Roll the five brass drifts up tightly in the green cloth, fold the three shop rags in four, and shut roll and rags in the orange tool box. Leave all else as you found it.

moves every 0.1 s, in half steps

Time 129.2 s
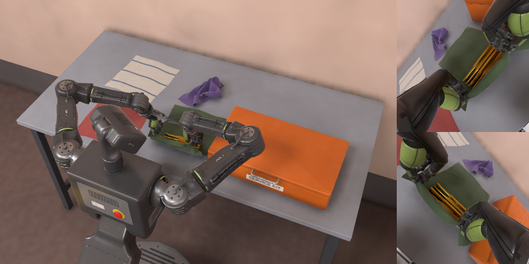C547 R485871570493597477519523595000t516548621i521561625m504560624r488557622l472559609e541798511 L447871589485597482440477424000t514462624i520450625m505450626r488453622l472451610e363810587

R502494501498500499500 L500492503
hold
hold
L500498497
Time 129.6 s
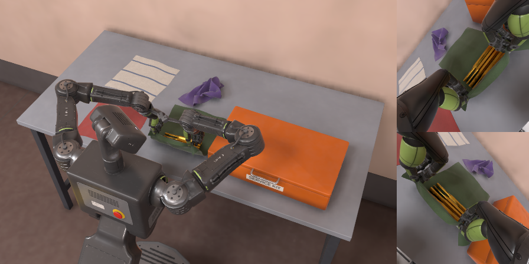C547 R485871570494597477519524595000t516548621i521561625m504560624r488557622l472559609e541797511 L447870590485597481440476424000t514462624i520450625m505450626r488453622l472451610e363810587

hold
hold
hold
hold
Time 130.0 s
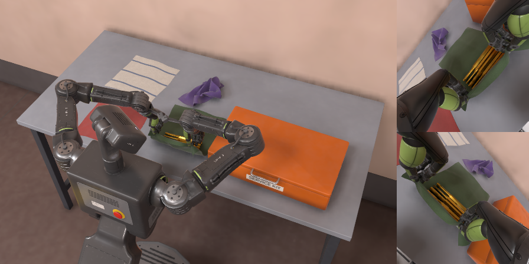C547 R485871570494597477519524595000t516548621i521561625m504560624r488557622l472559609e541797511 L447870590485597481440476424000t514462624i520450625m505450626r488453622l472451610e363810587

hold
hold
hold
hold
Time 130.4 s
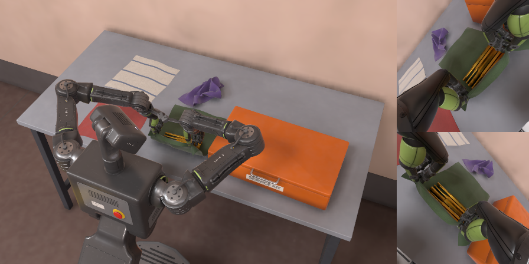C547 R485871570494597477519524595000t516548621i521561625m504560624r488557622l472559609e541797511 L447870589485597481440476424000t514462624i520450625m505450626r488453622l472451610e363810587

hold
hold
hold
hold
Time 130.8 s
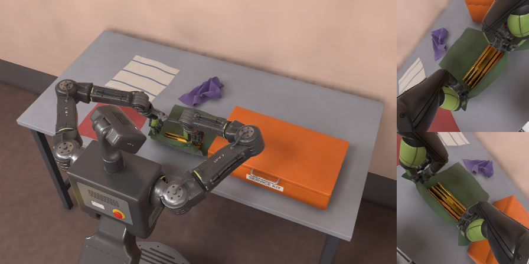C547 R485871570494597477519524595000t516548621i521561625m504560624r488557622l472559609e541797511 L447870589485597481440476424000t514462624i520450625m505450626r488453622l472451610e363810587

hold
hold
hold
hold
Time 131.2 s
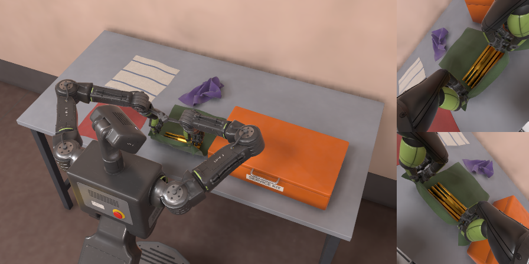C547 R485871570494597477519524595000t516548621i521561625m504560624r488557622l472559609e541797511 L447870589485597481440476424000t514462624i520450625m505450626r488453622l472451610e363810587

hold
hold
hold
hold
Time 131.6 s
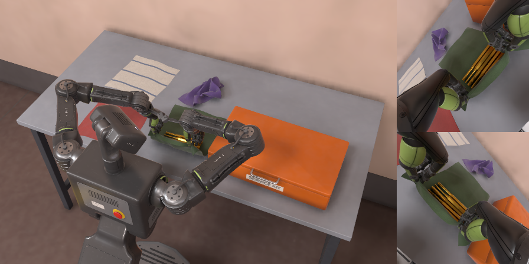C547 R485871570494597477519524595000t516548621i521561625m504560624r488557622l472559609e541797511 L447870589485597481440476424000t514462624i520450625m505450626r488453622l472451610e363810587

hold
hold
hold
hold
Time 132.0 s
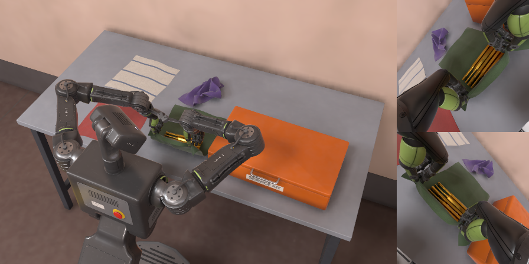C547 R485871570494597477519524595000t516548621i521561625m504560624r488557622l472559609e541797511 L447870589485597481440476424000t514462624i520450625m505450626r488453622l472451610e363810587

hold
hold
hold
hold
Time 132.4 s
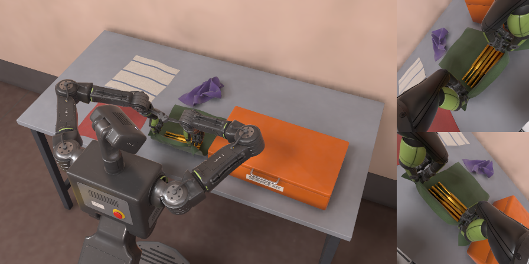C547 R485871570494597477519524595000t516548621i521561625m504560624r488557622l472559609e541797511 L447870589485597481440476424000t514462624i520450625m505450626r488453622l472451610e363810587

hold
hold
hold
hold
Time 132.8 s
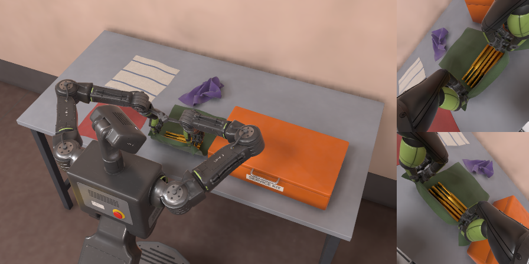C547 R485871570494597477519524595000t516548621i521561625m504560624r488557622l472559609e541797511 L447870589485597481440476424000t514462624i520450625m505450626r488453622l472451610e363810587

hold
hold
hold
R500498503 L500498503
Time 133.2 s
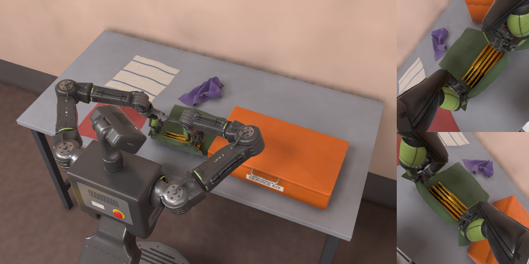C547 R485871570494597477519524595000t516548621i521561625m504560624r488557622l472559609e541797511 L447870589485597481440476424000t514462624i520450625m505450626r488453622l472451610e363810587

R503498507502500501500 L503498507500500497500
R505496511504500501500 L504498512501500496500e496498499
R507496515 L506498516501498496500e493498500
R507498517503500500500 L507496517500498493500e496502499
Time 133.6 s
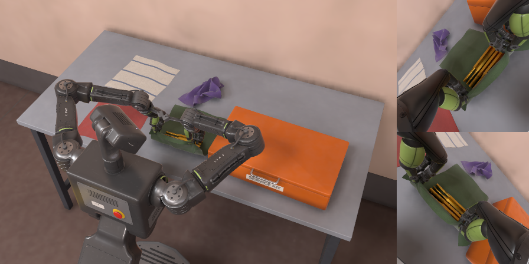C547 R486871573493597478519522596000t516548621i521561625m504560624r488557622l472559609e541798511 L448870592488597481440478423000t514462624i520450625m505450626r488453622l472451610e362810587

R507500517504500501500 L506498516500498493500
R507498515504500501500 L506498516500498493500
R507496515504500501500 L506498516499500494500
R507496515506500499500 L506496516500500493500
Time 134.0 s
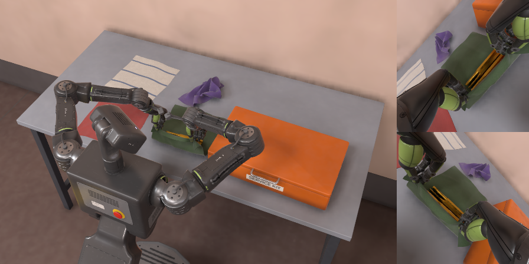C547 R488871577493598481519520596000t516548621i521561625m504560624r488557622l472559609e541799511 L450870596493598480439480423000t514462624i520450625m505450626r488453622l472451610e361811586

R507498515 L507496515500498493500
R507498515503502500500 L504498515499498494500
R507498515504502501500 L505500513499500494500
R505500513 L505502513501500496500
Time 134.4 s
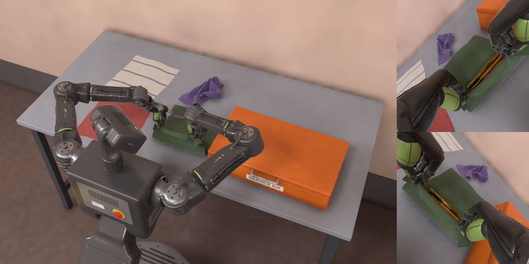C547 R489871581493598484520517597000t516548621i521561625m504559624r488557622l472559609e541799512 L451870600497598480439482423000t514462624i520450625m505450626r488453622l472451610e360812586

R506504512503500500500 L505504513502498497500
R506506512 L506506512502500497500
R506510512503498500500 L506510512501500496500
R505512513 L505512513
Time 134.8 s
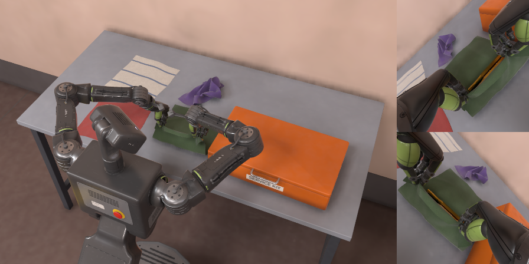C547 R491873584493599485519516597000t516548621i521561625m504559624r488557622l472559609e540801513 L452872603500598480439485422000t514462624i520450625m505450626r488453622l472451610e361814587

R505512513503500500500 L505512513
R505512511 L505512511501500498500
R506512509503500500500 L505512511501500496500
R504512508503500500500e495504507 L505514511501500496500
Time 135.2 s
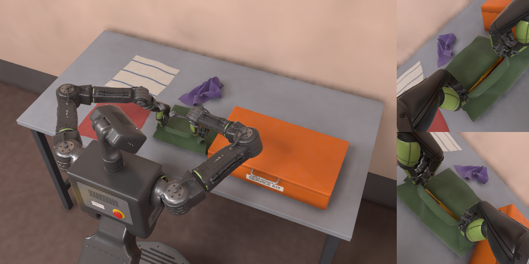C547 R492876586494599486519515597000t516548621i521561625m504559624r488557622l472559609e540803514 L454875606501598481439485422000t514462624i520450625m505450626r488453622l472451610e362816587

R503512510504500498500 L503514510502498497500
R505510511506500499500 L504512508504500498500
R504512508 L504512508504500498500
R504512505503502500500 L504512505
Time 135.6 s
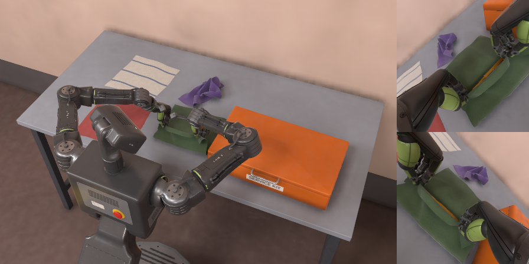C547 R493879589494599489519512597000t516548621i521561625m504559624r488557622l472559609e539805515 L455879608504598482439488422000t514462624i520450625m505450626r488453622l472451610e362818587

R502510504503500500500 L502512504
R500506503 L500508503501500498500
R502504501 L502504501
L500500500
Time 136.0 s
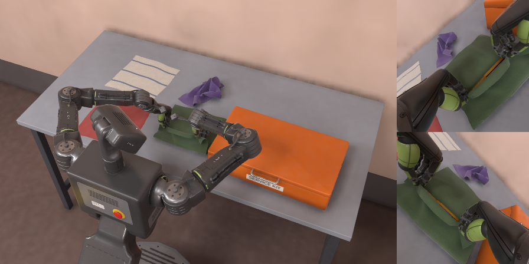C547 R493881590494599490519511598000t516548620i521561625m504559624r488557622l472559609e539806515 L455881609505598483439489422000t514462624i520450625m505450626r488453622l472451610e362820587

hold
hold
L500498497
hold
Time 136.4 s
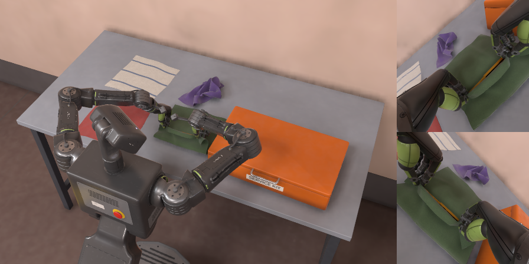C547 R494881590494599490519511598000t516548620i521561625m504559624r488557622l472559609e539806515 L455881610505598483439489422000t514462624i520450625m505450626r488453622l472451610e362820587

R500498500 L500498500
R502496504 L502496504
R504496508 L504496505
R503496510 L504494508
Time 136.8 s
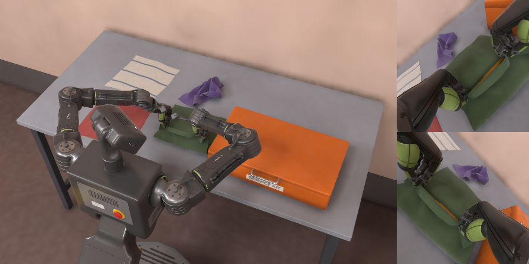C547 R494881591494599490519511598000t516548620i521561625m504559624r488557622l472559609e539806516 L456881610505598483438489422000t514462624i520450625m505450626r488453622l472451610e363820587

R503496507 Le506490502
L502496501
hold
hold
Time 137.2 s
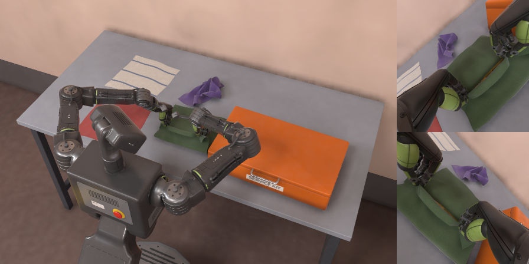C547 R494881592494599490519511598000t516548620i521561625m504559624r488557622l472559609e539806516 L456881611505598483438489422000t514462624i520450625m505450626r488453622l472451610e364818587

hold
hold
R502496501t501510495i500489496m500500499r500502500l500502501 L500496503t504477491i500513495m500505497r500498500l500498500
R503494507t500494501i500500499m500507501r500509500l500509501 L503496507t502492496i501500499m499494499r499489501l499493501
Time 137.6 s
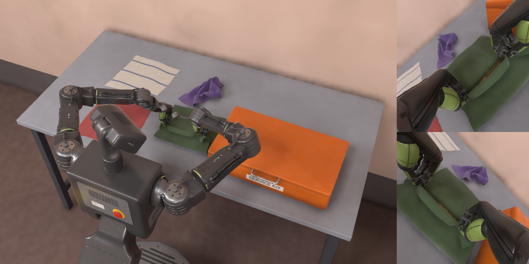C547 R495881592494599490519511598000t516548620i521561625m504559623r488557622l472559609e539806516 L456881612505598483439489422000t514462624i521450626m505450626r488453622l472450610e364818587

R503492510t499476504i500512500m500515502r500517500l500515501 L506492509t501510500i500484500m499481501r499476502l498480501
R505490511t499470504i500516500m500516502r500514500l499516500 L505490511t501517501i500478500m500478501r500482500l499480500
R505488511t499474503i500515501m500511501r500511500l500512499 L503488510t501520501i499478498m500485500l501486499
R503488507t500487500i500507500r500506500l501507499 L503486507t500511500i500489499m500494499r501494498l501493499
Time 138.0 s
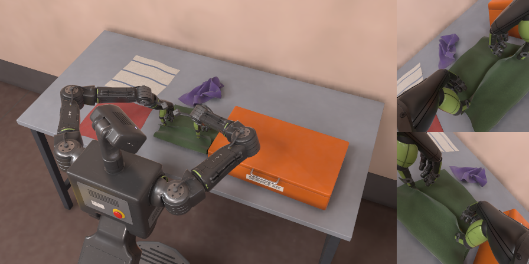C547 R496879595494599490519511598040t515521625i521575625m504575625r487573622l471576610e538806517 L457879614505598483439489422030t515476625i521431625m504429626r487432622l471430610e365818587

R502486504t500496500 L502486504t500503500l501495499
R502484504 L501484506
R500482503 L499484504
R500482503 L498482506i500501500
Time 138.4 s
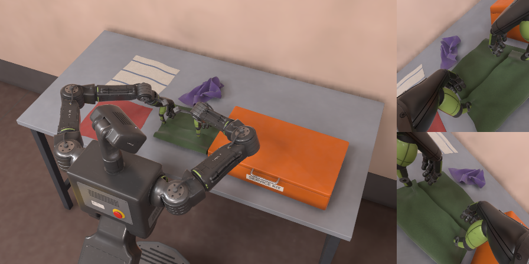C547 R496877596494599490519511598045t515516624i521577625m504577625r487577622l472580609e538805517 L457877616505598483438489422036t515479624i521428625m504428625r488428621l472426609e366817588

R502482501 L497482505
R502482501 L495480504
R502480501e498488499 L495478504
R500478500e498488499 L495478504
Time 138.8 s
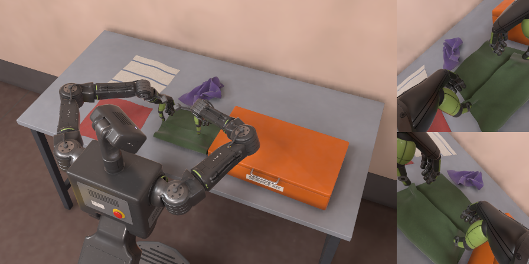C547 R496873597494599490519511598045t515517625i521577625m504577625r487577622l473580609e537803517 L457872617505598483439489422035t515479625i521428625m504428625r488428621l472425609e365815587

R501480498e500490497 L495480504
R501482498e498490499 L494482501
R500486497 L496486499
R500488500 L496488499
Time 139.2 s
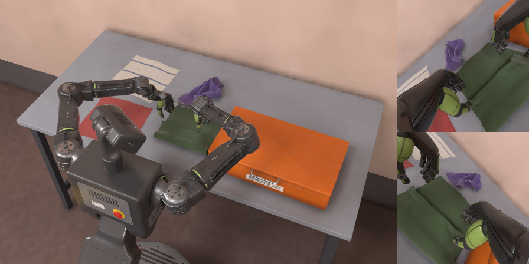C547 R497869597494599490519511598045t515517625i521577625m504577625r487577622l473580609e537801516 L456869618505598483438489422035t515479625i521428625m504428625r488428621l472425609e364814587

hold
hold
R500498497
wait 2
R499498494 B501500500
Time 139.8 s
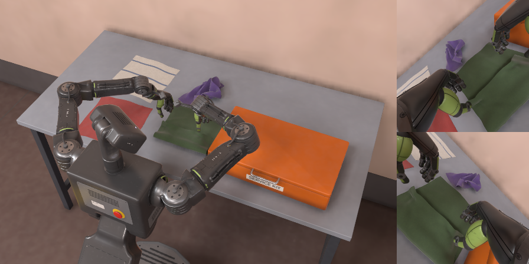C547 R497869597494599490519511598045t515517625i521577625m504577625r487577622l473580609e537800516 L455868618505598483438489422035t515479625i521428625m504428625r488428621l472425609e364814587

R497498490 B503500500
R496498485 L501498498 B506500501
R495498482 B509500501
R495498479500502500500 B511500501
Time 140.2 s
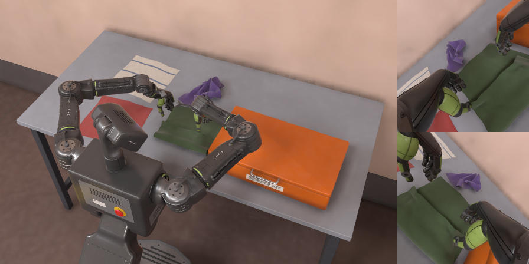C547 R497868597494599491519510598045t515517625i521577625m504577625r487577622l473580609e539800517 L456868621505598483439489422035t515479625i521428625m504428625r488428621l472425609e365814589

R493498475 B512500501
R491498471 B513500501
R489498470 B515500501
R490498469 B516500501
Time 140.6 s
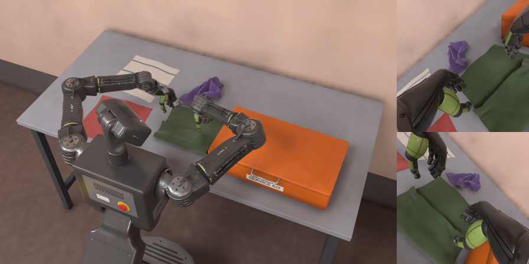C547 R497868597494599491519510598045t515517625i521577625m504577625r487577622l473580609e543800521 L458868625505598483439489422035t515479625i521428625m504428625r488428621l472425609e367814594

R492500470 B515500502
R490498469 B515500502
R489496468500502500500 B515500501
R491498471e503492492 B513500501
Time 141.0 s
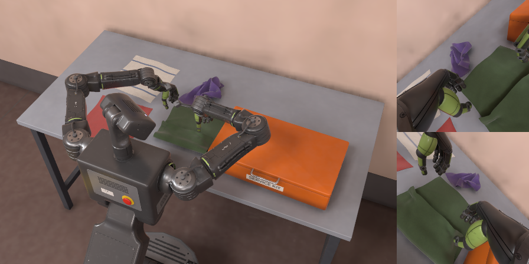C547 R497868597494599491520510597045t515517625i521577625m504577625r487577622l473580609e547799525 L460868632505598483439489421035t515479625i521428625m504428625r488428621l472425609e369814600

R493498475 B512500501
R493498478 B510500501
R494498484 B508500501
R495498487 B506500501
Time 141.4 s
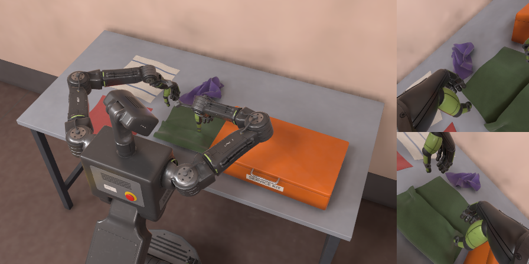C547 R497869597494599490520511598045t515517625i521577625m504577625r487577622l473580609e550798528 L461868636505598483440489421035t515479625i521428625m504428625r488428621l472425609e370814604

R497496490 B504500500
hold
hold
R493498495t500498500i500501500m500502500r500502500l500502500 L504498498500506500500
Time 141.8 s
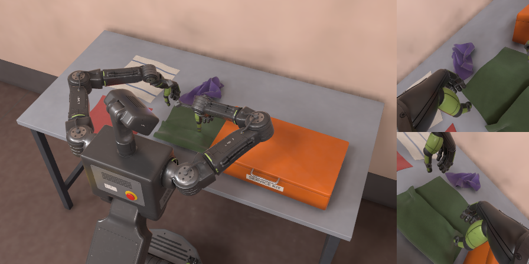C547 R497868597494599490520510597045t515517625i521577625m504577625r487577622l473580609e550798528 L462868637505598483439489421035t515479625i521428625m504428625r488428621l472425609e370814605

R489498495503502500500t500486500i500513500m500514500r500514500l500510500 L510498500503514500500
R485500494504504498500t500478500i500519501m500522500r500518500l500518497 L516500502503522500500
R480500493504506498500i500517501r500518499 L520500502503528500500
R477500491504506498500i500510499r500511499l500509496 L522500501503530500500
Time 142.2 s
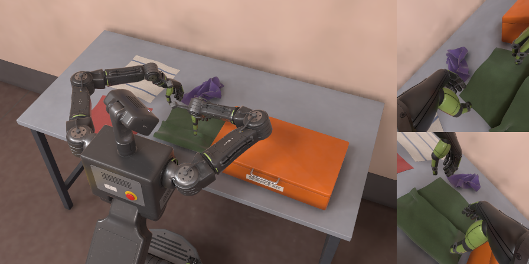C547 R493869596495600493523508597086t515496625i521597626m504598626r487596622l473595607e549798530 L465869637502599484426491433035t515479625i521428625m504428625r488428621l472425609e373815605

R475500490504506498500i500504499 L520500499503530500500
R480500491505506496500m500501500r500502500 L520502499503530500500
R480502491503506495500 L520502499503530500500
R480502491502506497500 L521504498503530500500
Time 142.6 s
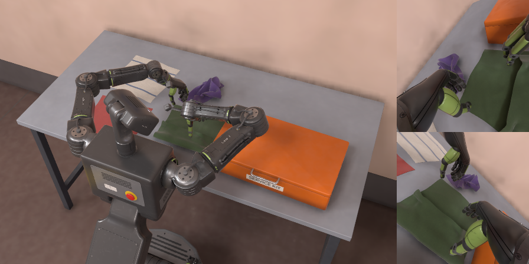C547 R489869595498600496528504596090t515494625i521599625m504599626r487600621l473597606e546798534 L470870638498599486413492451035t515479625i521428625m504428625r488428621l472425609e378818606

R480502491504506498500 L521504498504530498500
R482504490504506498500 L522506496504530498500
R484504491504504498500 L521504495504530501500
R484504491504504498500 L519506494504528501500e529506501
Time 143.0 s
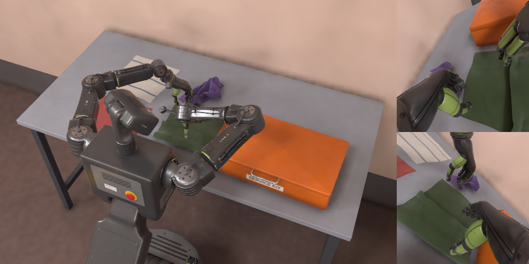C547 R485870593499600499531501595090t515494625i521599625m504599626r487600621l473597606e543798537 L474871637496599489404493472035t515479625i521428625m504428625r488428621l472425609e384821606

R484504491504506498500e484498516 L519508494503526500500e530506499
R484506491 L519508494503522500500
R486506492503504500500 L519510494503518500500
R487512491 L520516492501516498500
